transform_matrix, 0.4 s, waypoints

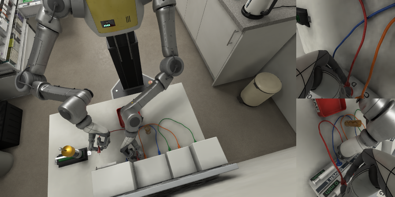R 697 -220 1067, 73 -30 -62, 2 91 -42, 1, tips 18 38 122, 19 62 124, 7 48 69, -11 46 61. L 758 -71 928, 80 30 -52, -1 87 49, 0, tips 18 -38 122, 19 -59 124, 7 -49 68, -11 -46 60. Base. Camera 870 1 1811, -44 7 -90, 25 97 -5
right matrix: -0.687 0.021 0.726 0.697 -0.293 0.907 -0.304 -0.220 -0.665 -0.421 -0.617 1.067; gripper: 0.001; thumb: 0.018 0.038 0.122; index: 0.019 0.062 0.124; middle: 0.007 0.048 0.069; ring: -0.011 0.046 0.061
left matrix: -0.598 -0.009 0.801 0.758 0.386 0.873 0.298 -0.071 -0.702 0.488 -0.519 0.928; gripper: 0.000; thumb: 0.018 -0.038 0.122; index: 0.019 -0.059 0.124; middle: 0.007 -0.049 0.068; ring: -0.011 -0.046 0.060
base: 0.000 0.000 0.000

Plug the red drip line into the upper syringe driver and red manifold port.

right matrix: -0.687 0.021 0.726 0.698 -0.293 0.907 -0.303 -0.220 -0.665 -0.421 -0.617 1.067; gripper: 0.000; thumb: 0.019 0.043 0.121; index: 0.019 0.057 0.122; middle: 0.007 0.049 0.069; ring: -0.011 0.047 0.060
left matrix: -0.597 -0.009 0.802 0.761 0.387 0.873 0.298 -0.071 -0.703 0.488 -0.518 0.928; thumb: 0.025 -0.074 0.102; index: 0.027 -0.027 0.098
